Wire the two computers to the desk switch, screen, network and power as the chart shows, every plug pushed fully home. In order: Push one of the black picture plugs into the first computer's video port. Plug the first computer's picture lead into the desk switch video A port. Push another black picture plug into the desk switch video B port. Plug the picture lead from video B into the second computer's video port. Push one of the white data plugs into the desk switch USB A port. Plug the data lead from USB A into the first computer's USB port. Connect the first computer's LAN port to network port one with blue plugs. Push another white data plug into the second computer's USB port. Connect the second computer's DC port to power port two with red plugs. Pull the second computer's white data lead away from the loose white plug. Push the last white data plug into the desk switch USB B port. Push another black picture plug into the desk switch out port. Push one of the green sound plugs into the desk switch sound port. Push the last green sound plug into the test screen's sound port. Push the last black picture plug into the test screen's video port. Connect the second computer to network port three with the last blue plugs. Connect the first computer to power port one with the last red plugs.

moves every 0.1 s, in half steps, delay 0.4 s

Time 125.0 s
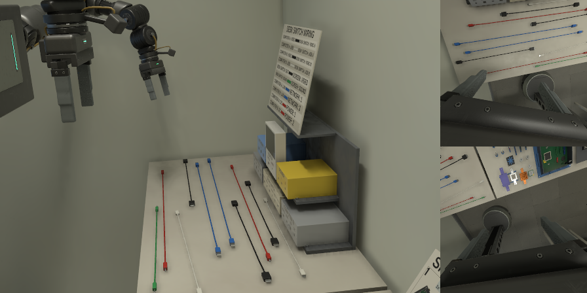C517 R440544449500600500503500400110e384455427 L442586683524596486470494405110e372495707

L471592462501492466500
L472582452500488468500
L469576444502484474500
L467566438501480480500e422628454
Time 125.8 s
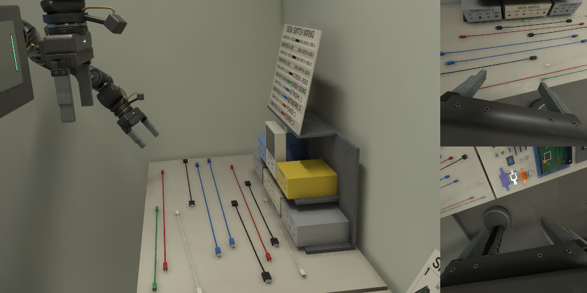C517 R440544449500600500503500400110e384455427 L431623672564576488474507404110e336543710

L464534430496482505500e463580433
L467530431495484506500e469570434
L468526432493486507500e474562438
L470520438494490509500e479550444
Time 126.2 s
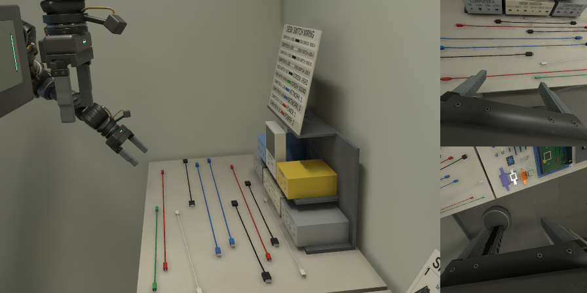C517 R440544449500600500503500400110e384455427 L424634658569572497488508401110e324565698

L474516448494492509500e484540453
L480510458496494508500e490532461
R500500500 L486508469496496505500e491524470
L491504480498498504500e495514482
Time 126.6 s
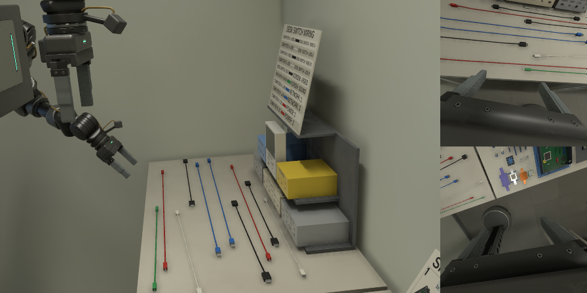C517 R440544449500600500503500400110e384455427 L417640644566575502499504400110e318580685

L495502489
hold
hold
hold
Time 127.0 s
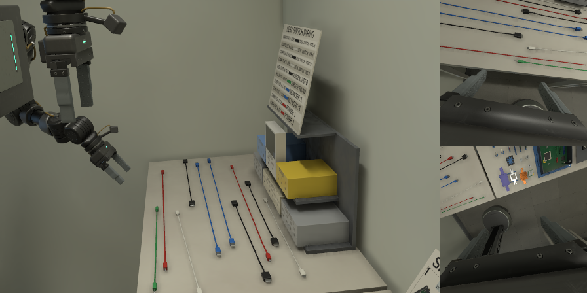C517 R440544449500600500503500400110e384455427 L413642636562578502502501400110e315587677

hold
R502502499
R502504496502496496500
R504510492505494494500
R508516487508490490500
R510522483510486486500e479526466
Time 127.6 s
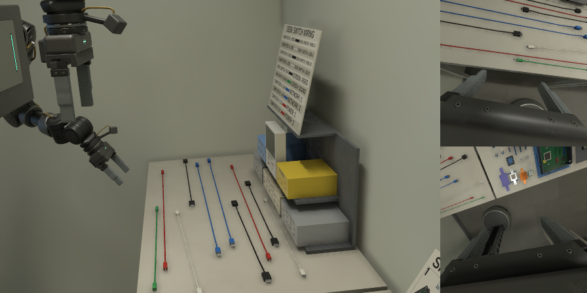C517 R440544449500600500503500400110e384455427 L413642635561579502502501400110e315588675

R514528481512482482500e472532459
R516532481514480478500e467542452
R520538484513480474500e464556445
R524542486516478470500e461566440
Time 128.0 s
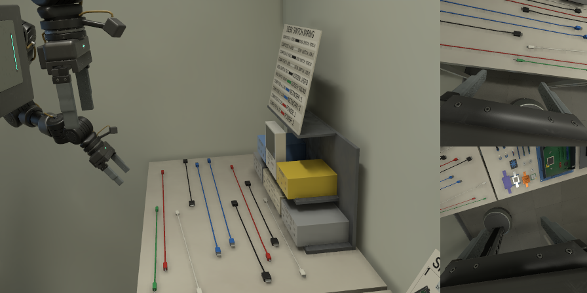C517 R442546448504600504508504400110e382457424 L413642635562579502502500400110e315588676

R525548490515476465500e458576439
R528550495514476461500e456588440
R531552503514478457500e455602441
R535550512514480454500e459612448
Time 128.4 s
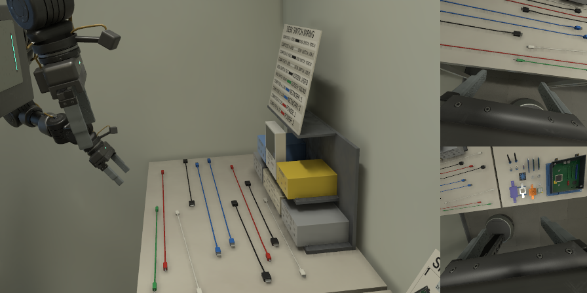C517 R445553444518597514522510403110e376465415 L413642635561579502502500400110e315588676

R539550522512480450500e460624452
R540550530511484449500e466636461
R542546539510488447500e471646472
R543542548508494448500e476652483 Le500500500
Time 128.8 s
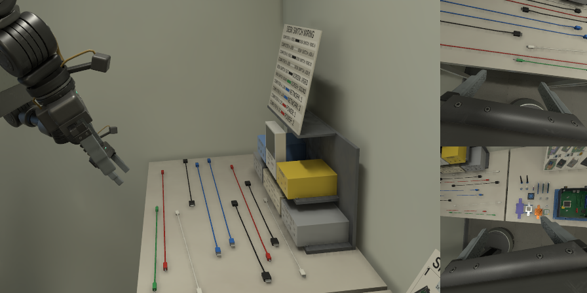C517 R451563444540587529541511409110e368482403 L413642635561579502502500400110e315588676

R547542550506502449500e485658496 Le500500500
R548546545505512455500e491658508
R549554544504522461500e501660523
R541570535505532472500e505652535
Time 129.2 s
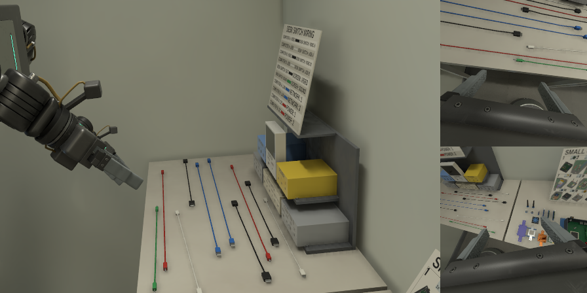C517 R459572450563567540553502415110e361507395 L413642635561579502502500400110e315588676

R532584536505536482500e510650549
R521592544503536493500e516646562
R507596556501534502500e519638574
R494598572501530512500e522628582
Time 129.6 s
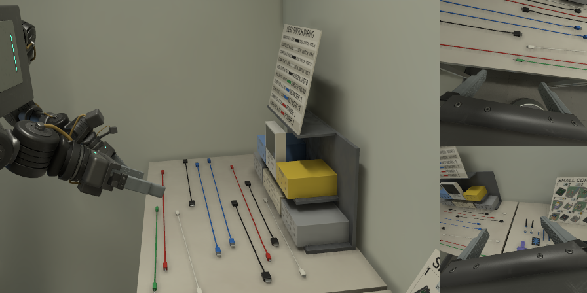C517 R468582459582544535543491410110e360538396 L413642635562579502502501400110e315588676

R483596585501526519500e527614588
R474592596501520523500e529602592
R466584606501514526500e530588593
R460576610500506529500e530576593
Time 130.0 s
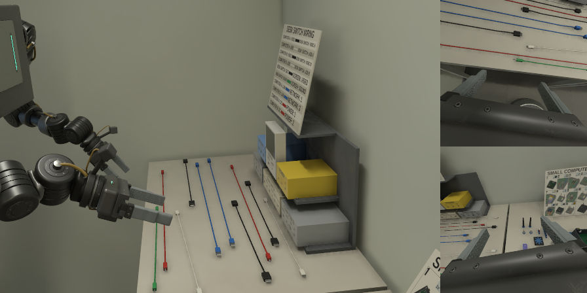C517 R471600468590541516521491403110e363566407 L413642635561579502502501400110e315588676

R455566611502502530500e528564590
R451556609502498530500e527554586
R451544604500494529500e526544579
R452534596501492526500e523536572
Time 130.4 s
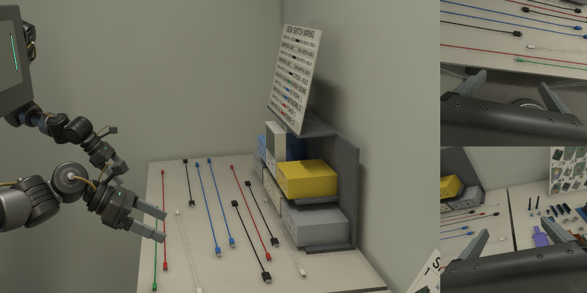C517 R466617487584555505510494401110e368587425 L413642635561579502502501400110e315588676

R454526585500492522500e519528562
R459518572502492518500e515520553
R466512557502492513500e510516542
R477508540501494512500
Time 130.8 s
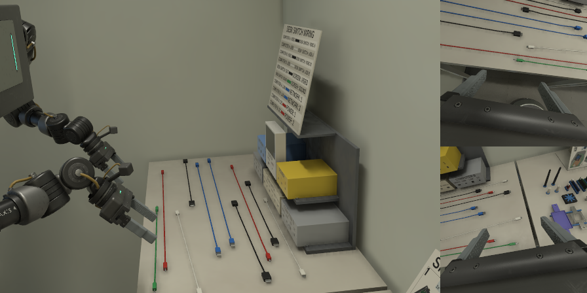C517 R456628508571570507514497401110e373598442 L413642635561579502502500400110e315588675

R484504523
R492502510
hold
hold
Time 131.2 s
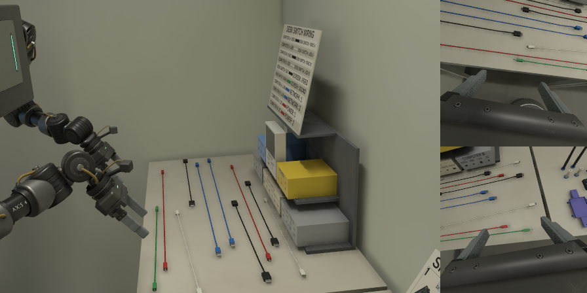C517 R449631522562577512519499402110e376602452 L413642635562579502502500400110e315588675

L500500500
hold
B500500502
B500500510
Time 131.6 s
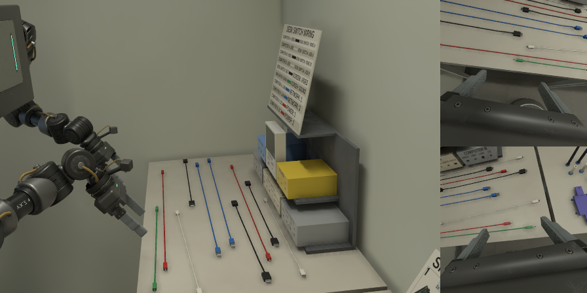C517 R448632524560579512520500402110e379602454 L413642635561579502502500400110e315588676

B500500522
R501500502 L498500501 B500500535
B500500546
R499500503 B500500557
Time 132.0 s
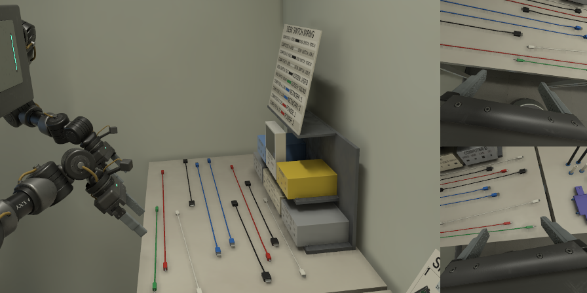C517 R448632524560579512520500402110e379602454 L413642636562579502503500400110e315588676

R499500503500498500500 L498500501499498498500 B500500565
B500500573
B500500578
B500500581
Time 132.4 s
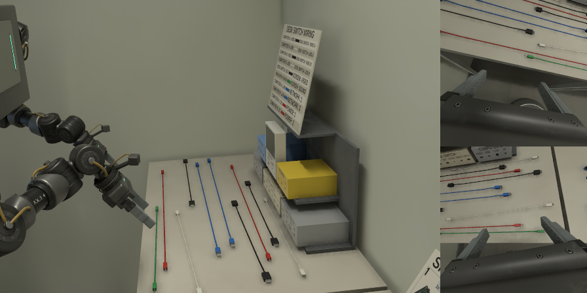C517 R450632537559579519530500405110e387602459 L404642644561579509513501401110e304587674

L498500501 B500500582
B500500583
B500500580
B500500576
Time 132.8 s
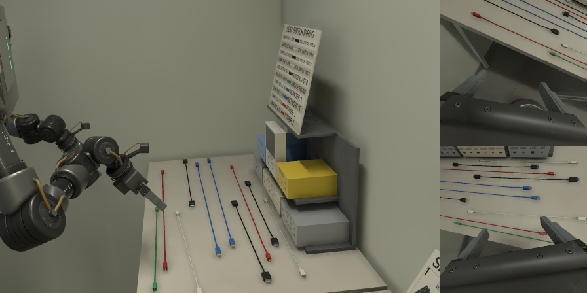C517 R451632562553579531550500414110e402604473 L383642657558578521534500406110e280588665

B500500569
B500500560
L503500501 B500500551
B500500540
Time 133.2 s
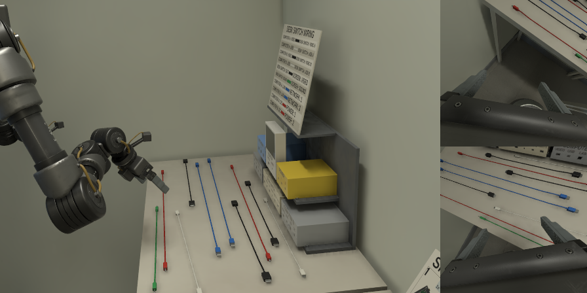C517 R445632590545579542569500428110e419603491 L357642667552579534555500417110e255587651

R501500497 B500500528
L502498499 B500500516
R502500496500502500500 L503498498 B503500505
B511500500
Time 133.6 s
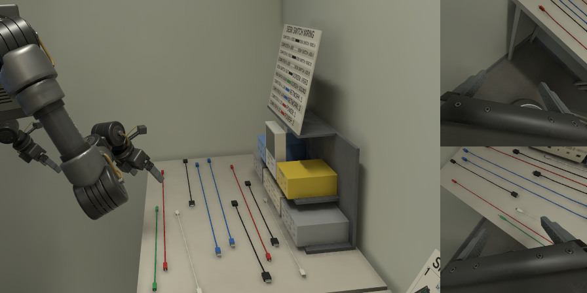C517 R438632608537579549580500440110e428603508 L338642670546578542568500427110e239587636

B523500499
L503502505498502501500 B535500499
L506504508 B547500499
B556500499
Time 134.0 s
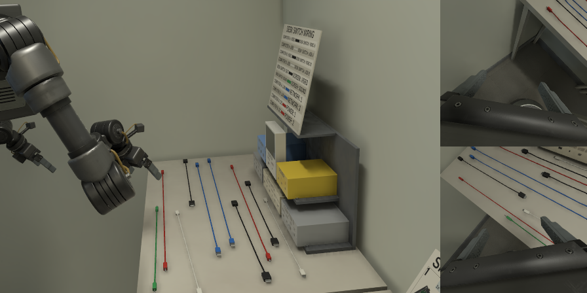C517 R436632612536579550582500442110e432603514 L334642670544578544571500430110e235588631

B563500500
B566500499
B569500499
R500500500 B569500499
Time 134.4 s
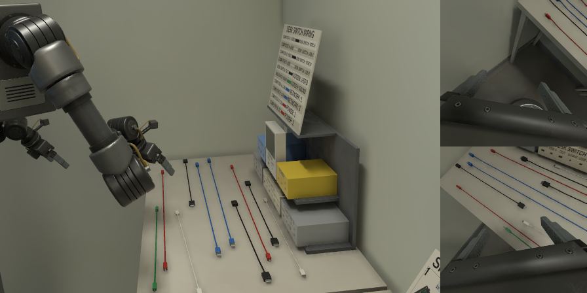C517 R447632623536579550582500442110e442602523 L345642681544579543570500429110e244587641

B566500500
B561500500
B553500500
B544500499
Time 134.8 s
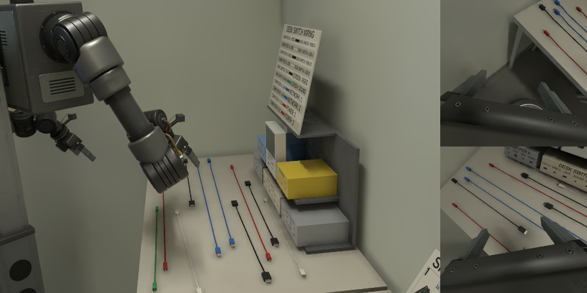C517 R467632642536579550581500442110e461602541 L365642700544579543570500429110e263587661

L497498495 B532500499
B519500500
B507500498
B501500487
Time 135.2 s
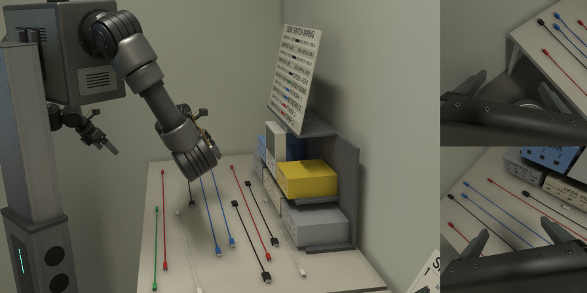C517 R484632659536579550581500442110e479602559 L383642718544579543570500429110e281587678

B499500471
R501498497 L502498499 B500500460
B500500464
B500500479
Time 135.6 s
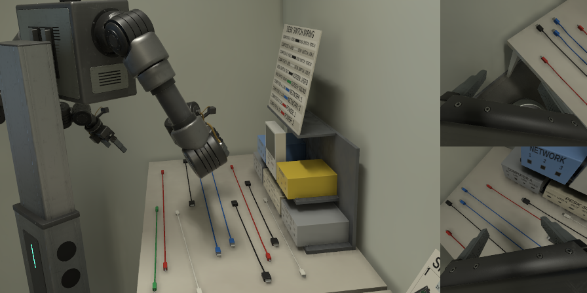C517 R489632664536579550581500442110e485602565 L388642722544579543570500428110e288587685

L498500501
R494498502
hold
hold
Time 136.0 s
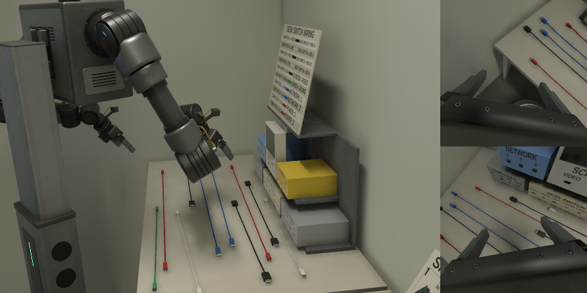C517 R494632653541579546575500434110e482602556 L399642721548579538563500422110e295587693

R504502499
L502500499
hold
hold
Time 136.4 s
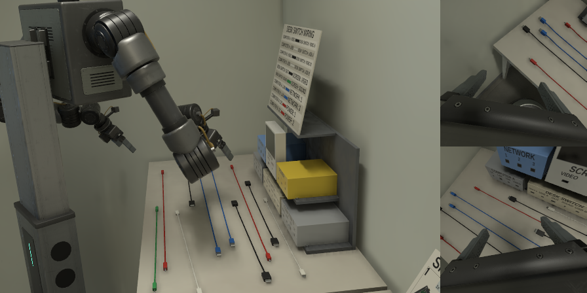C517 R493632653541579546575500434110e481602555 L399642721548579538562500422110e296587694

hold
hold
hold
R504500502
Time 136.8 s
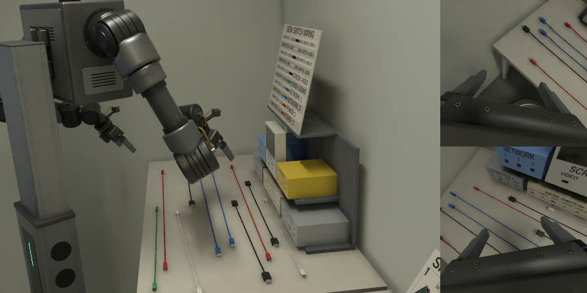C517 R494632653541579546575500434110e481602555 L399642721548579538562500422110e296587694

R508498509498498497500
R518496519497496492500
R532494532496494488500e499504520
R542496539495492489500e483510524
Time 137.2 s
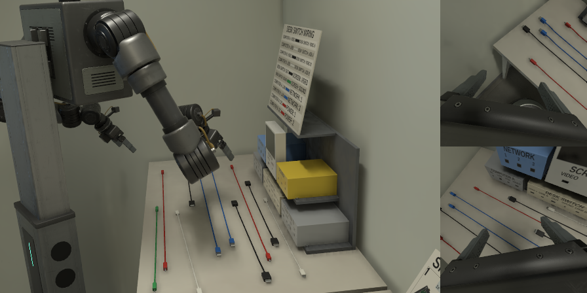C517 R494632653541579546575500434110e481602555 L399642721548579538562500422110e296587694

R552496544491490487500e483512531
R559498544490488485500e486510539
R563504542486486487500e483510543
R562510537484484491500e481508547
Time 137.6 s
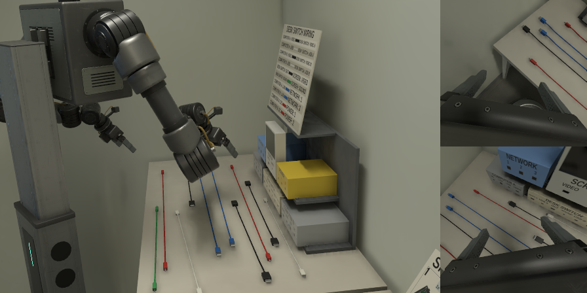C517 R498631657544577546577494436110e481603558 L399642721548579538562500422110e296587694

R562518533484482494500e481506550
R551530525483482500500e477506552
R540540519483480507500e476506553
R523544513486478512500e476504550
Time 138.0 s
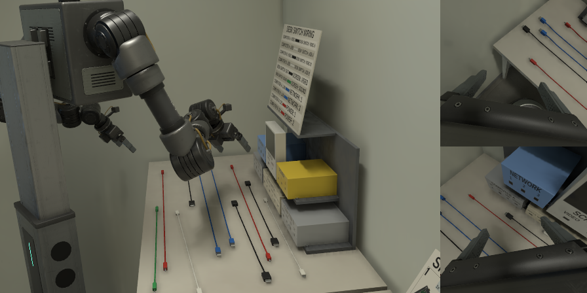C517 R510632666547577543581483444110e477605565 L399642721548579538562500422110e296587694

R509550506489476515500e477502548
R499560506489474520500e475502549
R490566507493474525500e472502551
R476554507495474525500e475500544
